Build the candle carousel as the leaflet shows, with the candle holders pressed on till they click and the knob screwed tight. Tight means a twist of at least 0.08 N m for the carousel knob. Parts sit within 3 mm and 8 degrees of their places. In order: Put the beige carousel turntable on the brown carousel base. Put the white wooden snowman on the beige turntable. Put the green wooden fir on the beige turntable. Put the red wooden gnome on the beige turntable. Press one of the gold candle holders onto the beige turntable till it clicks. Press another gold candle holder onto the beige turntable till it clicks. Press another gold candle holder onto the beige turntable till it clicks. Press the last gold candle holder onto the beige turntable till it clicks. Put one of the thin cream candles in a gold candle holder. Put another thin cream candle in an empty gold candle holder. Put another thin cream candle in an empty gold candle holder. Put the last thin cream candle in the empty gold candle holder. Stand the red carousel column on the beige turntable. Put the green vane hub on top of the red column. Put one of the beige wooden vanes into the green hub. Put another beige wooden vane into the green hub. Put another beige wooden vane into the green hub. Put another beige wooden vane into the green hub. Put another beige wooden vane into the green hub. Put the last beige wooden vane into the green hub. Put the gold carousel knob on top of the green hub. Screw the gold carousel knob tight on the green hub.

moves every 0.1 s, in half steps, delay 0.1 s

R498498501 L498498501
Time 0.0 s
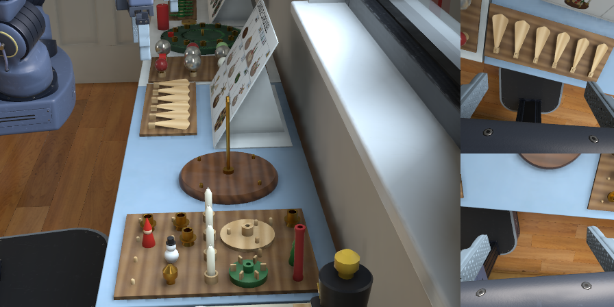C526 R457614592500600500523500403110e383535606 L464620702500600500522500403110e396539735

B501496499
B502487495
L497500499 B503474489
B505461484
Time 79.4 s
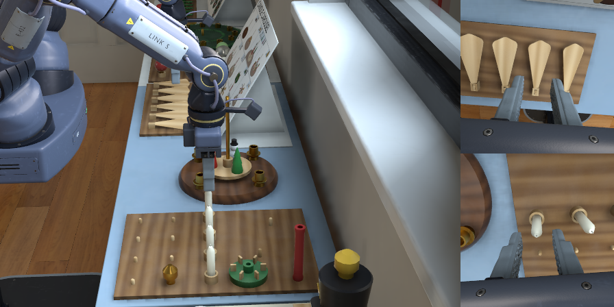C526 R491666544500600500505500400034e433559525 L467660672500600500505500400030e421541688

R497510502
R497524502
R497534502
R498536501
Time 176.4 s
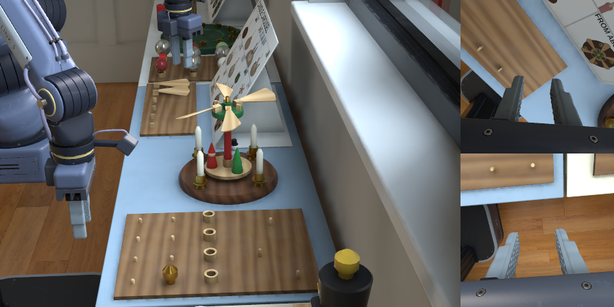C526 R441658492500600500505500400040e400543528 L470650671502600501570500428030e414536682

L451550609499548503500
L452552607500548500500
L451556605500550500500
L452560599501550502500
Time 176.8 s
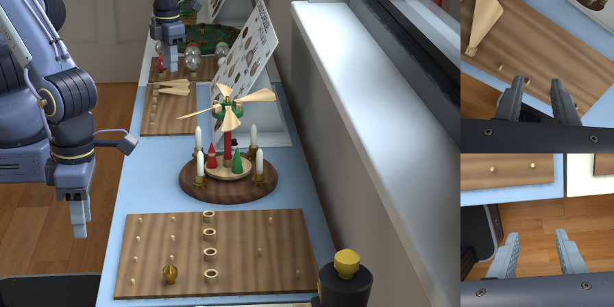C526 R441658492500600500505500400040e400543528 L460662694501600500541499409030e414539694

L456562594501548502500
L460558582501542502500
L465554567500534500500
L477544546500524500500
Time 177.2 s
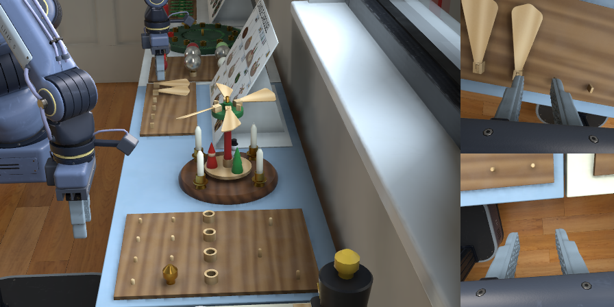C526 R441658492500600500505500400040e400543528 L452674711500600500512500401030e419545704

L487532525500514500500
L495518510
L496508505
hold
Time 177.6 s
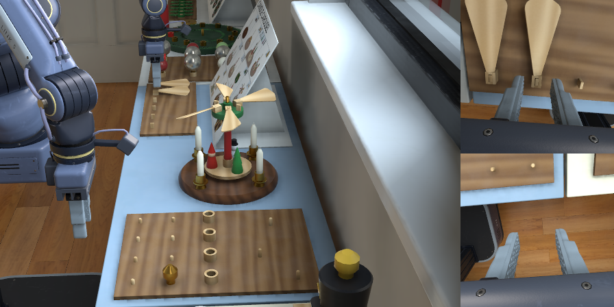C526 R441658492500600500505500400040e400543528 L451679714500600499506499400030e421548708

hold
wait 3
L499498498
hold
L500500500
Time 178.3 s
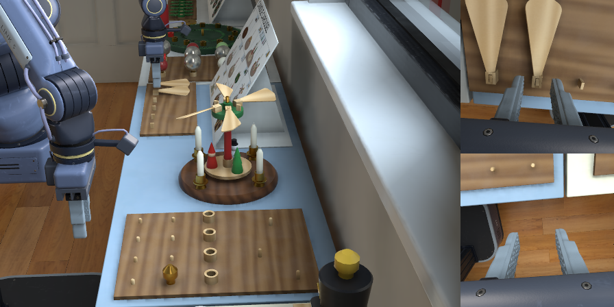C526 R441658492500600500505500400040e400543528 L451679714500600500506500400030e421548708

L500500500
hold
L498502501
L498514501
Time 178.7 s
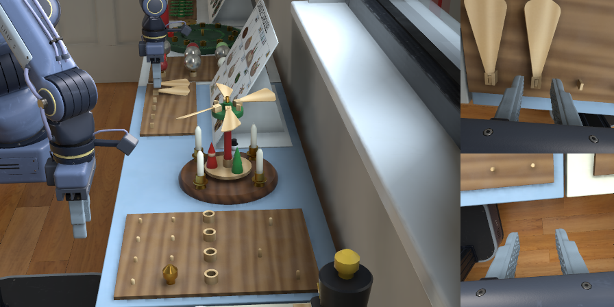C526 R441658492500600500505500400040e400543528 L451679714500600500506500400030e422548708

L498528501
L497532499
L498526501
hold
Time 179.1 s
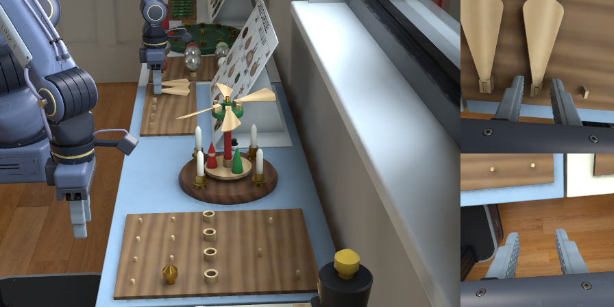C526 R441658492500600500505500400040e400543528 L451685714500600500506500400030e427552709

hold
L497500499
L497500499500502500479
hold
hold
